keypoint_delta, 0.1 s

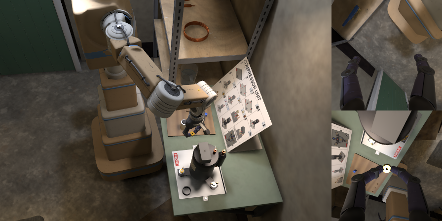R 165 1146 629, 1 100 0, -86 1 -51, 14, tips 0 -15 146, 0 15 146. L -272 1454 1390, 5 100 8, -49 9 -87, 126, tips 0 74 146, 0 -73 147. Base. Camera 2181, 3 84 55, 100 -4 0

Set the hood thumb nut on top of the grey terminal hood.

R517467468483501499515501502t500516493i500478490 L500500500500500500500500500t500501500i500500500 B500500500
